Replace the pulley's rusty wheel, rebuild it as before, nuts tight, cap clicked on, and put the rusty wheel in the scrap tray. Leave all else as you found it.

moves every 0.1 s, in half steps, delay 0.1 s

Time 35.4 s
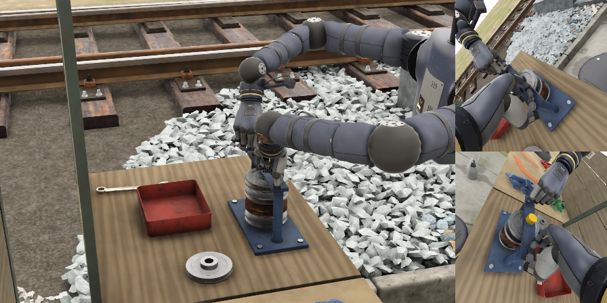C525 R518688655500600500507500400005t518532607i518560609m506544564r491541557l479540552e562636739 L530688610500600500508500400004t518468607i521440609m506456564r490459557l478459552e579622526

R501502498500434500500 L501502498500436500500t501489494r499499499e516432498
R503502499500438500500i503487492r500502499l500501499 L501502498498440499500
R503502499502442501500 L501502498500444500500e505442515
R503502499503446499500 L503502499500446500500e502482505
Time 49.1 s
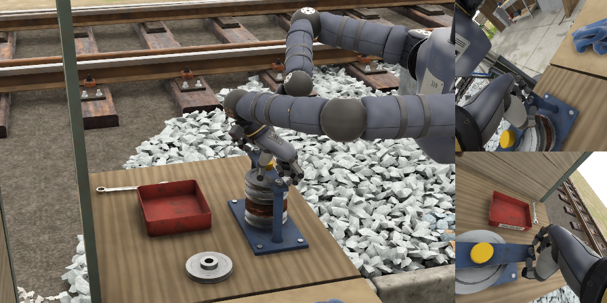C525 R518688657500600500403500525019t517523606i517570607m507544574r490540566l479539559e556620728 L531688610500600500403500526019t517477606i517429608m507456574r490459566l478461559e559627564

Rt501505500i501495500 Lt500495500i500506499
R501500498 L501500503
R501500498500502500500 Li501505500
Rt500502500i500496501 Li500505500
Rt500502500i500496501 Lt500499500i500505500
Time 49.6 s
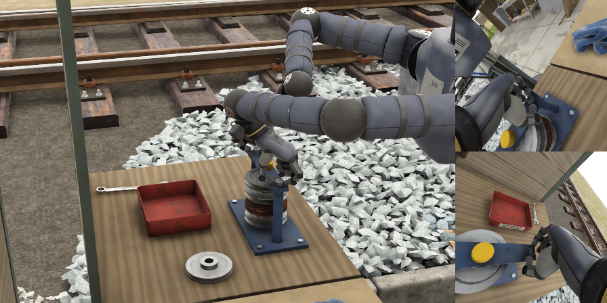C525 R518689656500600500403500526012t518527606i518566607m507544574r490540566l479539559e556620727 L531688610500600500403500526012t517472606i517434608m507456574r490459566l478461559e559627564

Rt500502500i500495500 Lt500498500i500505500
Rt500503500i501494500 Lt500497500i500505500
R500500500500498500500t500504500i501495500 Lt500496500i500505500
R500500500500488500500i500500499 L500500500500490500500t500496500i500500499
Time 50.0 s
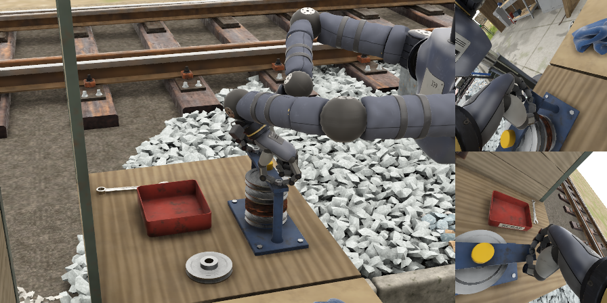C525 R518689656500600500404500526007t518530607i518561608m507544574r490540566l479539559e556620727 L531688610500600500403500526007t517470606i518440608m507456574r490459566l478461559e559627564

R500500500500474500500t500501499i500497498 L498500499500474500500t501498499i501503498m500500499
R500500500500442500500t500504497i501494496m500500497r500500498l500501498e524496546 L498500499500442500500t501495497i501507496m500500497r500500497l501499498e507502471
R498500499500414500500t501507496i502490495r500500497l501500497 L498500499500414500500t502492496i502510495
R499500497498406499500t501508496m500500497l501500497 L498498499500406500500m500500497r500500497l501499497e520504435
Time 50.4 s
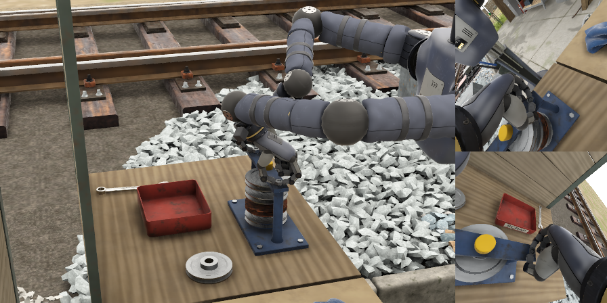C525 R518689656500600501400500503005t518531606i518560608m507544574r490540565l479539559e559620733 L531689610500600500400500503005t517468606i518440608m507456573r490459565l479461559e560627561

R499500497498408499500t500508497i502490496m500500497r500500497l501500497e533486546 L498498499500408500500t501492496i502510495m500500497r500500497
R501498498500416500500m500500497r500500497 L498498499500418500500m500500497l500500498
R501498498500428500500m500500497l500500498e512496513 L499498497503428499500m500500497r500500497l500500498e528496440
R501500498498436499500t501508496m500500497r500500497l500500498 L499498497503434499500m500500497l500500498
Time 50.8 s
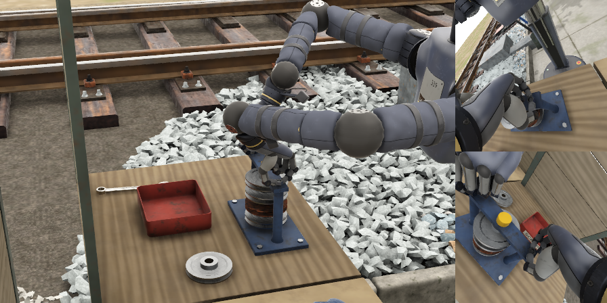C525 R518689656500600501420501440004t518532606i519559608m507544569r491540561l479539555e565618743 L530689611500600499420499440004t517467606i519441608m507456569r490459561l479460556e565628547

R500500500498436499500 L501498498500436500500m500500497r500499497l500499498
R501500498500436500500i501490495m500500497r499501497l500501498 L501498498500436500500e530486452
R501500496499436502500e491552496 L501498498500436500500m500500497r500499497l500499498
R501500496499434502500m500500497e488574493 L500498500499436502500
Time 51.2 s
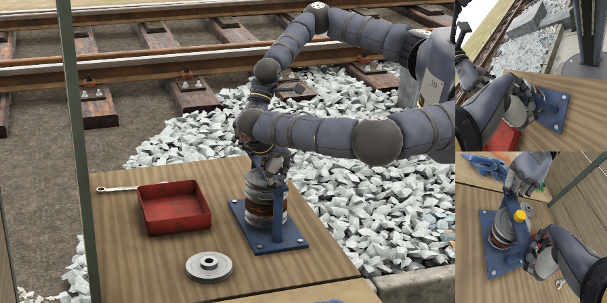C525 R517689656500600501463501407004t518532606i518559608m507544566r490541558l479540553e565624744 L530689610501600500464500407003t517467606i518441608m507456565r490459558l478459553e573624534

R501500498500424500500m500501498r500501499l500501499 L498500499499426502500
R501500498501414498500 L499498497500416500500t501492496m500499499r500499499l500499499
R501500496500420500500 L501498498502422501500e530442480
R503500499498438499500r500501499l500501499 L500498500502438501500e516430502
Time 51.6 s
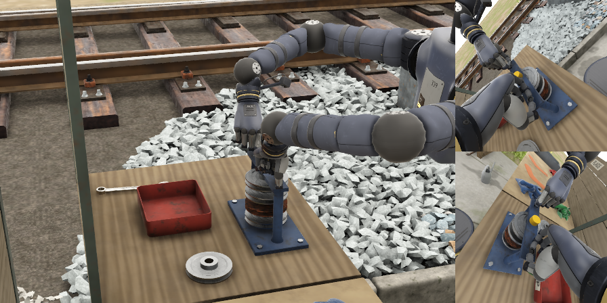C525 R517688655500600501512501401004t518532606i518559608m507544563r490542557l478541552e561633739 L530688610500600499513499401004t518467606i518441608m507456563r490458556l478459552e578619527

R503500499500448500500 L500498500500448500500
R503500499502450501500 L500500500500450500500
R503500499502452501500 L500500500500452500500
R500500500500456500500 L502498501498458499500e501444535
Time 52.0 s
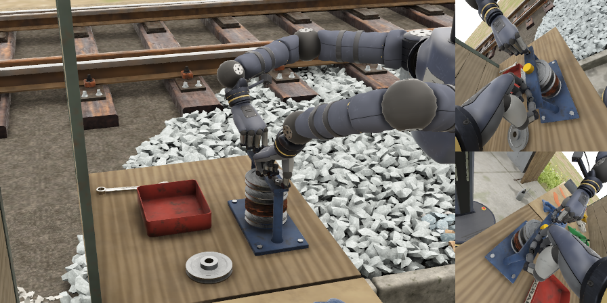C525 R518688655500600500553500415004t518533606i518559608m507545563r490542556l478542551e556636729 L530689610500600500553500415004t518467606i518441608m507455563r490458556l478458551e581604530

R500500500500460500500 L502500501498460499500e500492506
R503500499502460501500 L502500501500458500500e498528484
R503500499502460501500e485486462 L500500500500458500500e494546476
R503500499500454500500 L500500500500452500500e491554479
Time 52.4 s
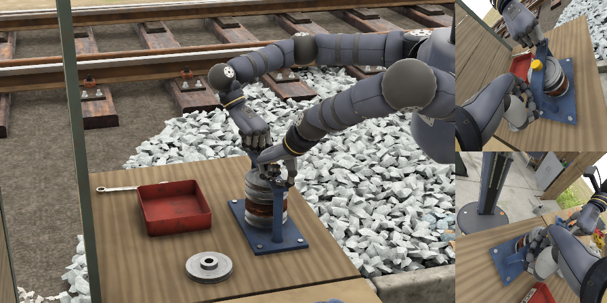C525 R518689655500600500580500439004t518533606i518559608m507545563r490542556l478542551e552635719 L530688609500600500579500439004t517467606i518441608m507455563r490458556l478458551e581602531

R502500501500430500500 L501500498500428500500
R502502501502410501500e481490419 L501500498500406500500
R502502501502400501500e486474421 L500500500498398499500
R504500501500406500500e490470438 L502498501498404499500
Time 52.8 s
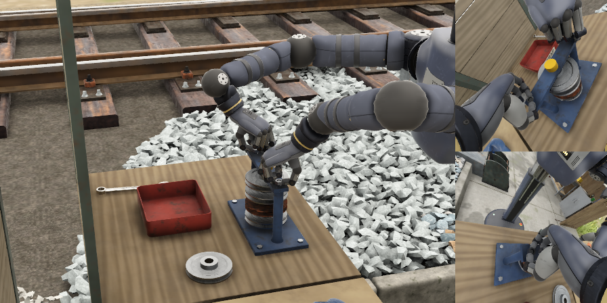C525 R518689655500600500600500491004t518533606i518559608m507545563r490542556l478542551e549632704 L530689609500600501600500491004t518467606i518441608m507455563r490458556l478458551e574607537

R502500501500442500500 L502498501497442501500
L500498500497480501500
R500494500 L500494500
R500488500 L500488500501498498500
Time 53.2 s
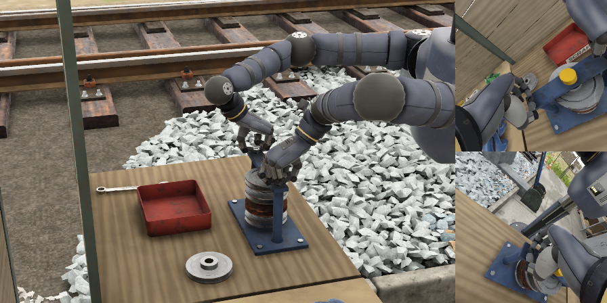C525 R519688655501600500596499526004t518533606i518559608m507545563r490542556l478542551e548630699 L531688609499600500597501526004t517467606i518441608m507455563r490458556l478458551e570607543

R500482500 L500482500
R501478503 L500478500
R501482503 L500482500
R500490500 L500490500
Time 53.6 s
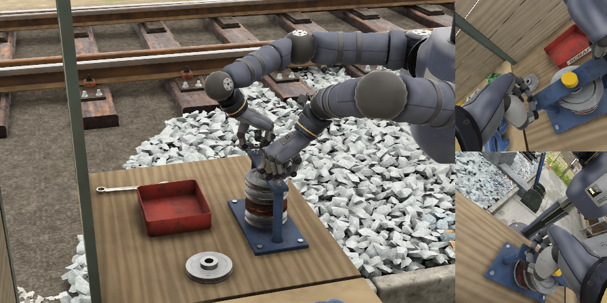C525 R519684655500600500597500526004t518533606i518559608m507545563r490542556l478542551e549628700 L530684609500600501596500526004t518467606i518441608m507455563r490458556l478458551e571605542

hold
R500498500
hold
hold
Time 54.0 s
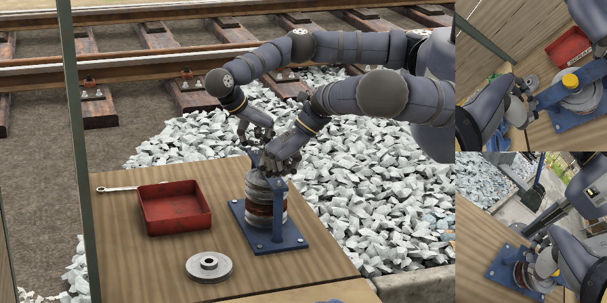C525 R519684655500600500597500526004t518533606i518559608m507545563r490542556l478542551e549628700 L530683609500600500596500526004t518467606i518441608m507455563r490458556l478458551e572605542

R479500509500530500500 L493504480500508500500
R456500519500560500500 L482512460500516500500
R443502524500578500500e500510506 L476528452500520500500
R438502525502584501500e503506510 L476544452500522500500
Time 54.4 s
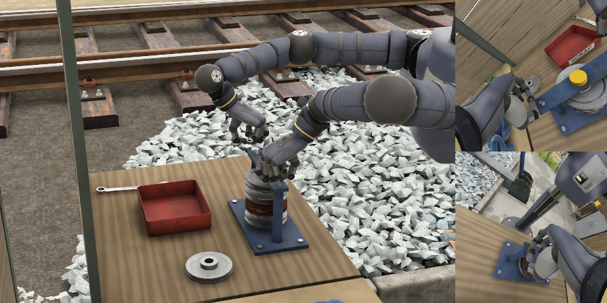C525 R513683658501600500600499497004t518533606i518559608m507545563r490542556l478542551e549630700 L528685604500600500598500519004t518467606i518441608m507455563r490458556l478458551e574607537

R440502526502588501500e503506520 L480556458500524500500
R446506526499588502500e503510536 L486562464500524500500
R457512526499588502500e512510567 L489564470499524502500
R471522525499586502500e518510589 L489566474499522502500
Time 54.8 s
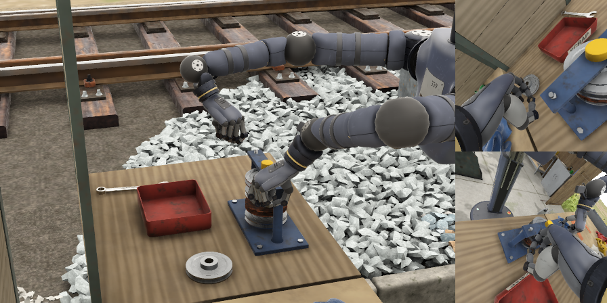C525 R500685663501600501576500435004t518533606i518559608m507545563r490542556l478542551e549631704 L524698595501600500600499501004t518467606i518441608m507455563r490458556l478458551e579614529

R496536522499584502500e534510619 L488568476500520500500e509556478
R519548518499584502500e547512629 L488566476500520500500
R535556516499586502500e558512625 L490566477502520501500
R537556515499586502500e559500606 L491562479502518501500e507542488
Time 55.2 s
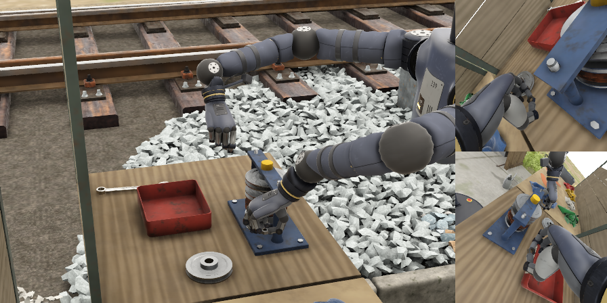C525 R499694668501600501521501402004t518533606i518559608m507545563r490542556l478542551e555634727 L521713589501600500599499485004t518467606i518441608m507455563r490458556l478458551e581624524

R535554514499582502500t499508496r500501500 L494554483500514500500e511544489
R532550513499576502500 L496544488499510502500
R529544509499566502500 L497536492501506503500
R523536507498554499500e512466513 L499528497
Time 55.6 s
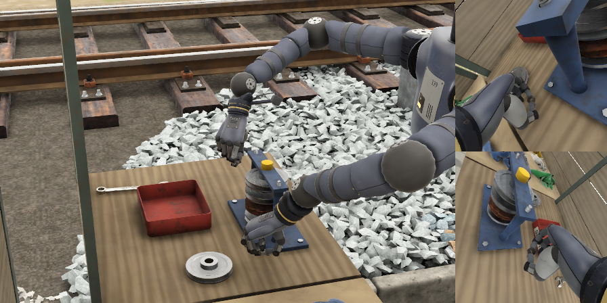C525 R506705671500600501462501408004t517533606i518559608m507545563r490543556l478542551e566631745 L520724586500600500597500475004t518467606i518441608m507455563r490458556l478458551e582633523

R519530507498546499500e502464501 L500520500500500500500
R517528507500544500500e502484501 L500518500
R519528506500546500500e510518513 L500516500
R520532508500550500500e519558523 L500514500e499508502
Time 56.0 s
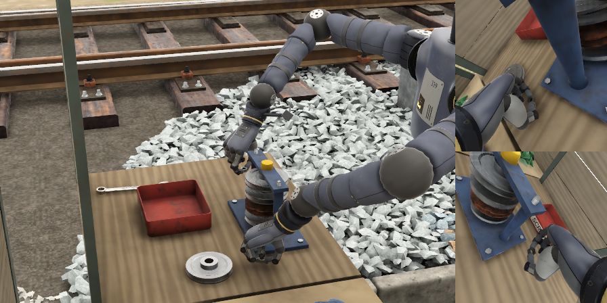C525 R511712673500600501432501426004t517533606i518559608m507545563r490543556l478542551e568626747 L520729586500600500597500474004t518467606i518441608m507455563r490458556l478458551e582636523

R517534511500552500500e519568518 L500510500
R514534512499550502500 L499506502
R512530507499544502500 L500504500
R511532504499536502500 L500502500
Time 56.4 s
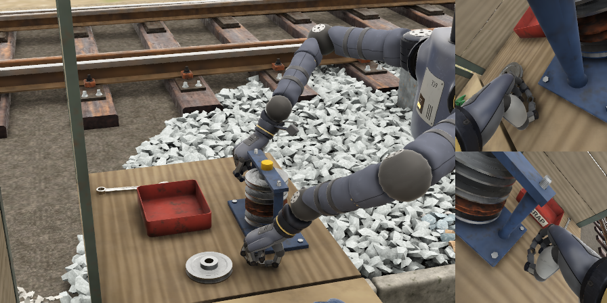C525 R515720675500600500410500456004t517533606i518559608m507545563r490543556l478542551e571638751 L520731586500600500597500474004t518467606i518441608m507455563r490458556l478458551e581638524

R509542504500530500500
R507546503500520500500
R504542501
R499530502
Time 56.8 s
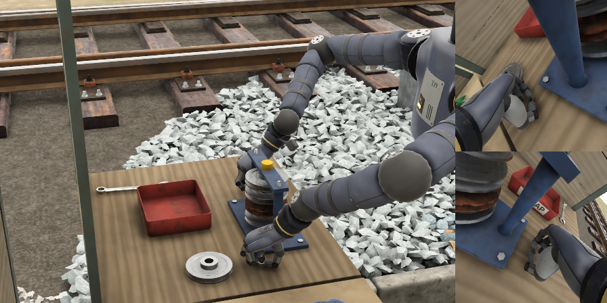C525 R516729676500600500404500474004t517533606i518559608m507545563r490543556l478542551e572646750 L520731586500600500597500474004t518467606i518441608m507455563r490458556l478458551e581638524

R500514500
R500504500
hold
hold
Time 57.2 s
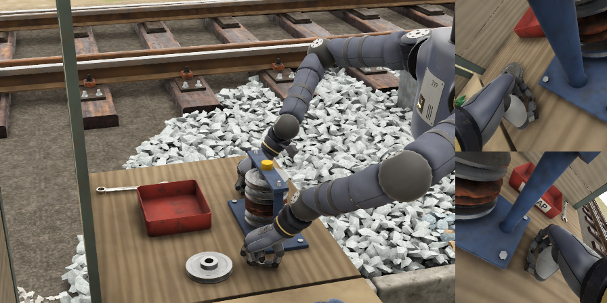C525 R516731676500600499404500474004t517533606i518559608m507545563r490543556l478542551e572649749 L520731586500600500597500474004t518467606i518441608m507455563r490458556l478458551e581638524

Rt501504498i501495498 Lt500496498i501505498
R500502500501502498500t500500499i500499500 L500502500500502500500t500499500i500501500
Rt500498500i500501500 Lt500502500i500499500
Rt500497500i500502500 Lt500503500i500498500
Rt500496500i500504500 L498500499t500504500i500496500
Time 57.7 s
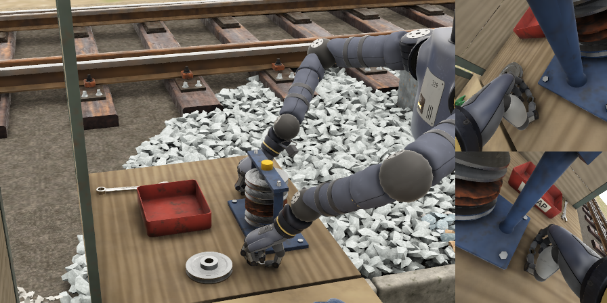C525 R516731676500600500403500475006t517532606i518560608m507545563r490543556l478542551e572649749 L520731586500600500596500474005t518468607i518440608m507455563r490458556l478458551e581638524

R500498500502498501500t499493500i498510500m500499503r500499502l500499501 L500494500500498500500t500507500i499491500m500501503r500501502l500501501
R500486500t499490501i498513500m500500506r500500504l501497503 L499470502t498514501i497483500m500501506r500503503l501502505
R499474502t500495500i498511500m500499507r500499504l500499504e499482504 L499442504500496500500t499510501i498488500m500500506r500502506l500501503
R500460504t501499500i500503500m500500506l500499503e501472509 L501418513500490500500t499505500i499494500m500500506r500501504l501501505
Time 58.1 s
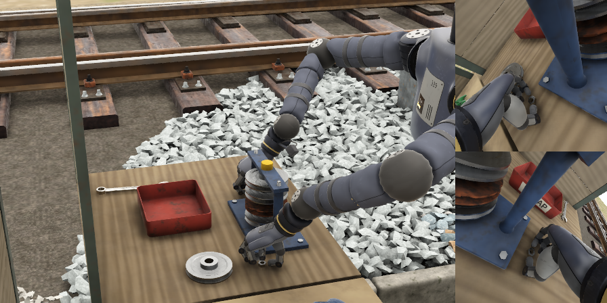C525 R516729676500600500403500474020t516522607i517571608m507544567r490543559l478540553e571647749 L519727586500600500597500475023t517480607i517427608m507456567r490460558l478460554e582634523

R501450509t501502499i500498500m500500505r500497504l500499506e502482505 L504402523500486500500m500500505r500500503l501501504e497444501
R497446518r500498504e511468520 L503394529500482500500m499500504r500500502e493440508
R494444526r500499505l501500504 L504394534498480499500r500500502l500500502
R491442529r500500502 L504396538499478497500r500500502l500500502
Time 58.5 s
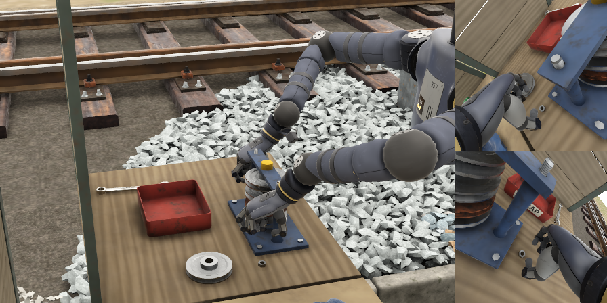C525 R516720678500600501403500474020t517523606i517571608m507544573r490540563l478539558e573642752 L520708590499600500599501484027t516482607i516424608m506456573r490460563l479461558e582625523

R493444529m500500501r500500502 L505400541501478498500m500500501r500500502e484446528
R493442529 L505408556500478500500r500500502e474446543
R493444529 L508422572500476500500e461452564
R492444531 L511448591498476499500e450466581
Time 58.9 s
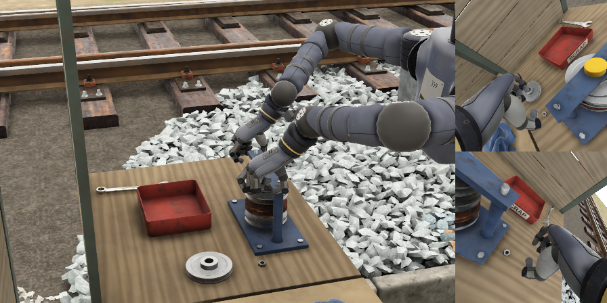C525 R514707684500600500404500474019t517523606i517571608m507544574r490540566l479539560e578635757 L521686600500600500600500501027t516482607i516424608m506456574r490460565l479461560e578614529

R492444531 L510472603498478499500e444478601
R492444531 L511490608500478500500e447488610
R492444531 L511502601500480500500e456496609
R493444529 L510520573500486500500
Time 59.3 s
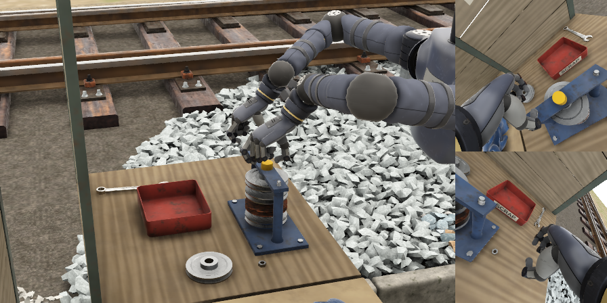C525 R512695691500600500403500474019t517523606i517571608m507544574r490540566l479539560e583629761 L523679621500600500598500519027t516482607i516424608m506456574r490460566l479461560e567608550

R493444527 L506536539500492500500
R495450524 L501544513
R493460517 L499538502
R496476511 L501524498
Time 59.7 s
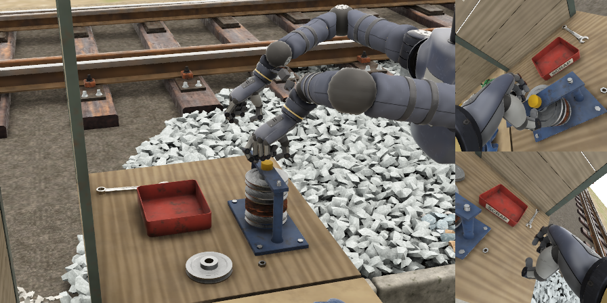C525 R511682698500600500404500474019t517523606i517571608m507544574r490540566l479539560e588626764 L524686632500600499596500526027t516482607i516424608m506456574r490460566l479461560e561613563

R500488506 L500510500
L500504500
hold
hold
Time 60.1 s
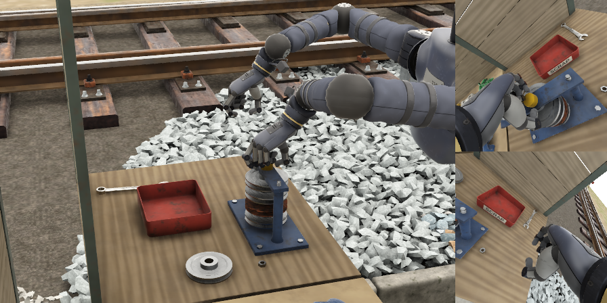C525 R510680699500600500403500474019t517523606i517571608m507544574r490540566l479539560e588625765 L524689632500600499597500526027t516482607i516424608m506456574r490460566l479461560e561614563

R498500499
hold
Rt500499501i500501502
Rt501495509i500508511m499500512
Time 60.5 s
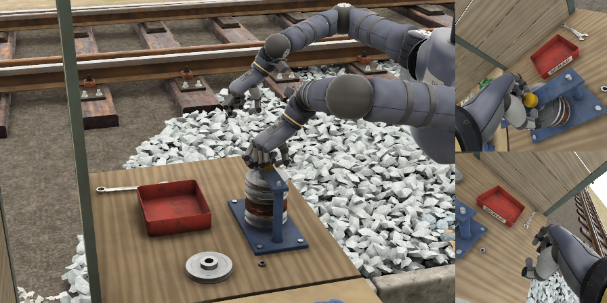C525 R510680699500600500403500474019t517523606i517571608m507544574r490540566l479539560e588625765 L524689632500600500597500526027t516482607i516424608m506456574r490460566l479461560e561614563

Rt502482517i501521517m498512533
Rt499471516i505529513m499541547
Rt500472507i506522505m500555536
Rt497483501i506510501m502548517
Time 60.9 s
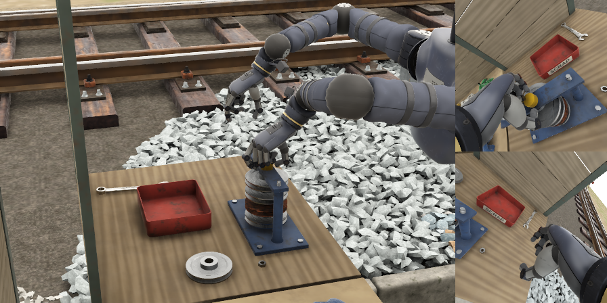C525 R510680699500600500403500474053t518506623i518592625m505556609r490540566l479539560e588625765 L524689632500600500597500526027t516482607i516424608m506456574r490460566l479461560e561614563

Rt498492498i503505499m501528502
hold
hold
Rm500501500 Lt500496500i500504500
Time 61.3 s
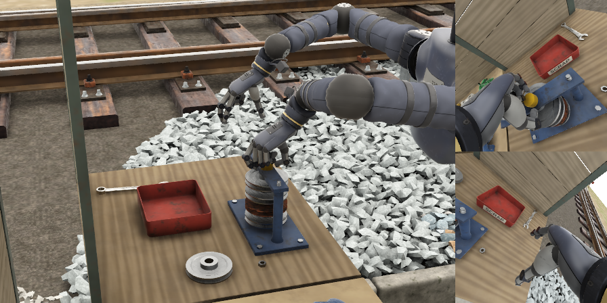C525 R510680699500600500403500474096t515488623i523604624m506605625r490540566l479539560e588625765 L524689632500600500597500526027t516482607i516424608m506456574r490460566l479461560e561614563

Ri500501500 Lt500495500i500505500
Li501505500
Li501505500
Li501505500
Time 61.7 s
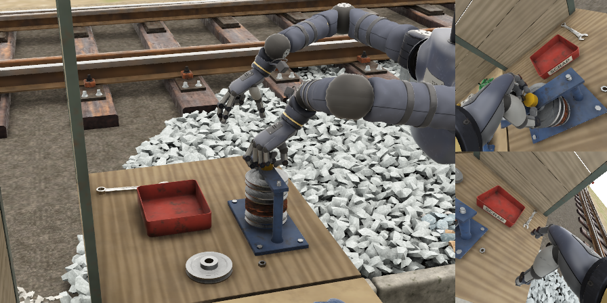C525 R510680699500600500403500474096t515488623i524606624m506606625r490540566l479539560e588625765 L524689632500600500597500526020t516477607i517429608m506456574r490460566l479461560e561614563

Li500505500
Lt501497499i500505500
Lt501496500i500501500
Lt500499499i500501499
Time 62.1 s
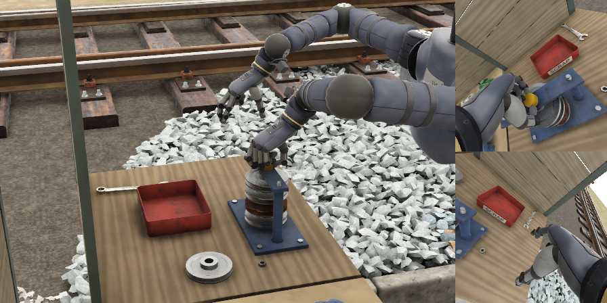C525 R510680699500600500403500474096t515488623i524606624m506606625r490540566l479539560e588625765 L524689632500600500597500526016t517476607i517434608m506456574r490460566l479461560e561614563

Lt501488495i503513493m500500498r500499499l500500498
L500494500t502476488i505524485m500500497r500500497
L500488500t504468482i507529478m500500497l501500497
L500482500m500500497r500500497
L500478500t505466480i507531477m500500497r500500497l501499497
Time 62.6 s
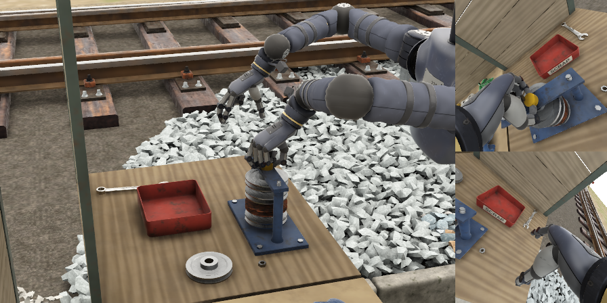C525 R510680699500600500403500474096t515488623i524606624m506606625r490540566l479539560e588625765 L524688632500600499597500526014t517474607i518435608m506456571r490460563l479461557e561614563

L502482501t505467480m500500497r500500497
L500486500i508532476m500500497r500500497l500500498
L498480499m500500497r500500497l500500498e504482500
L500476500
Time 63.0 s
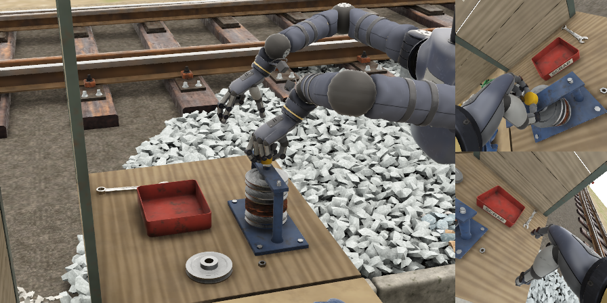C525 R510680699500600500403500474096t515488623i524606624m506606625r490540566l479539560e588625765 L524684632500600500597500526012t519471607i517432608m506456567r490460560l479460554e561612562

L502480501t502470481i508534475m500500497r500499498l500499498
L503488499
hold
Lm500499498r499499499l500499499
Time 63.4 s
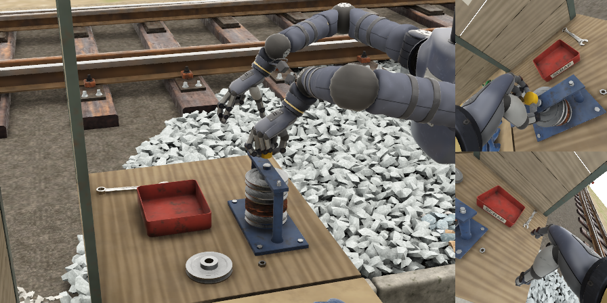C525 R510680699500600500403500474096t515488623i524606624m506606625r490540566l479539560e588625765 L525680632500600500597500526012t519471607i517432608m506456564r491459557l479459552e562609562

hold
L500500500
Lr500499499l500500499
L490500494
L467502476
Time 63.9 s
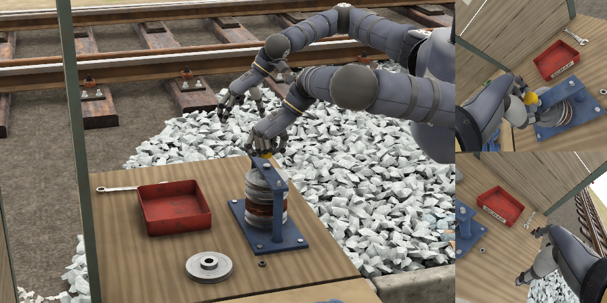C525 R510680699500600500403500474096t515488623i524606624m506606625r490540566l479539560e588625765 L524680632500600499597500526012t519471607i517432608m506455562r490458556l478458551e562609562

L444510458
R501500498 L428522448e504520469
L427538447e502526473
L432554453e498534484
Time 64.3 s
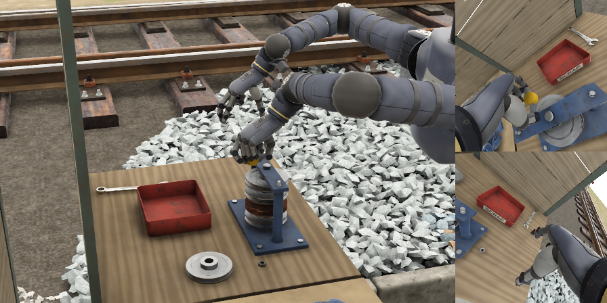C525 R510680699500600500403500474096t515488623i524606624m506606625r490540566l479539560e588625765 L513683624500600499597500526012t519471607i517432608m506455562r490458556l478458551e563612557

L441568459e496544490
L450578465e495546496
L456586469e495550502
Re500494500 L458586470e493558508
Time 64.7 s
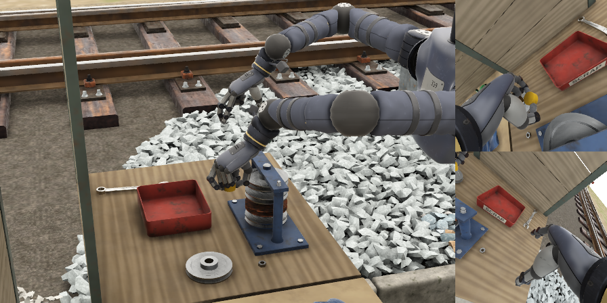C525 R510680699500600500403500474096t515488623i524606624m506606625r490540566l479539560e588625765 L500697615501600499597499526012t519471607i517432608m506455562r490458556l478458551e562621555

L460586471e493556508
L464584472e497552512
L470578479e499552513
L479566487t501471481i508534474r500499500e497544518
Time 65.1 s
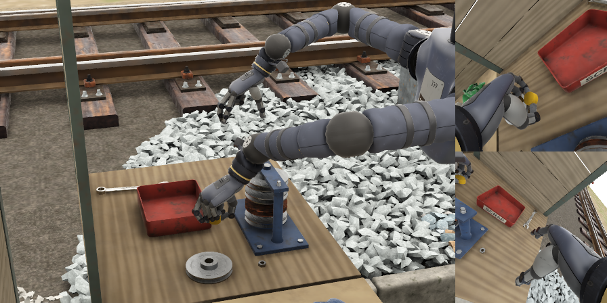C525 R510679699500600500403500474096t515488623i524606624m506606625r490540566l479539560e588624765 L490718607501600499597499526012t519471607i517432608m506455562r490458556l478458551e561636558

L490558494
L494540498
L502528501
L503514499
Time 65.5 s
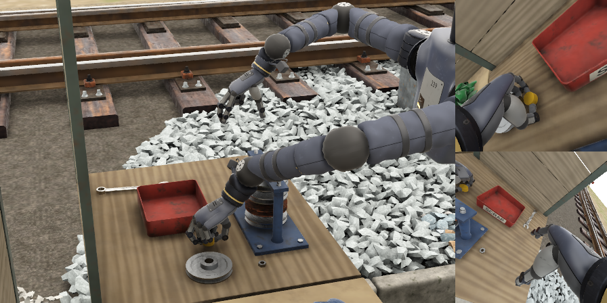C525 R510680699500600500403500474096t515488623i524606624m506606625r490540566l479539560e588625765 L488729606501600499597500526012t517471607i517432608m506455562r490457556l478458551e561642560

hold
hold
L500500500
hold
hold
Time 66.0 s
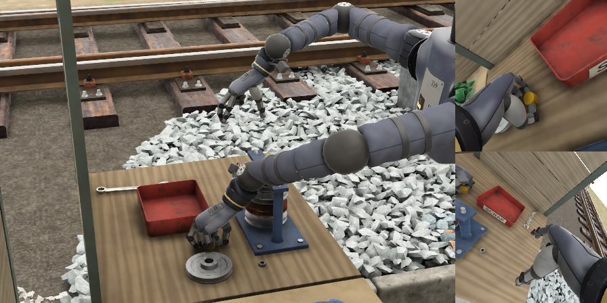C525 R510680699500600500403500474096t515488623i524606624m506606625r490540566l479539560e588625765 L488730606500600499597500526012t517471607i517432608m506455562r490457556l478458551e561643560

hold
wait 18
R504498480t500512501i500490501m500493500 Lt501481490i504524487
R508498458t500517501i500485501m500487500 Lt500497499i501505499
R512496442t500516501i500486500m500488500 Lt500501500i499499500
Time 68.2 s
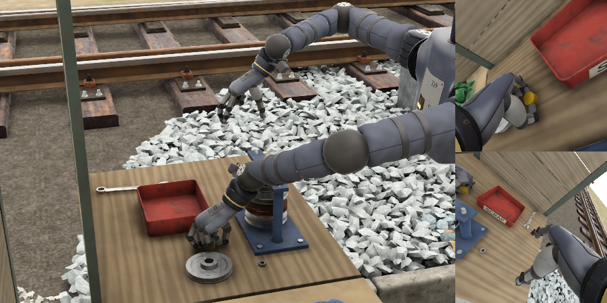C525 R511679696500600500404500474092t515494624i523600625m506602625r490540566l479539560e586624763 L488730606500600499597500526013t515472607i520433608m506455562r490457556l478458551e561643560

R513496434t500514500i500488500m500488500 Lt501502500i497496500
R513496430t500513500i500487500m500488500e459488468 L500498500t500503500i498495500
R516496429t500506500i500489500m500488500e458486466 L500494500t500507500i499494500m500501502r500501501l500501501
R516494429t500504500i500495500m500490500e458486464 L501472498502498501500t499510500i499493499m500501506r500500503
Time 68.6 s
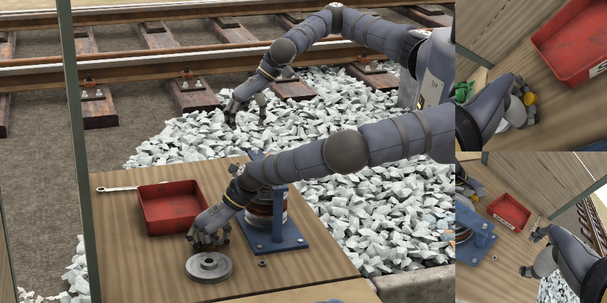C525 R513679684500600500403500474061t515511624i523584625m506588625r490540566l479539560e580623759 L488730606500600499597500526017t516474607i517429608m506455562r490457556l478458551e561643560

R516496427t500502500i500498500m500495500 L507448492502496501500m500501508r500501504l501502505
R516496429i500499500m501500500 L529434477505488504500t500504500m500501507r500502507l501501504e511452451
R516496429t500511499i500493499m500496499r500500498l500500498 L550430462510480506500m500500506e523448427
R516494427t500503500i500498500m500498500r499500500l500499500 L562432452514474508500r500501504l500500502e530454419
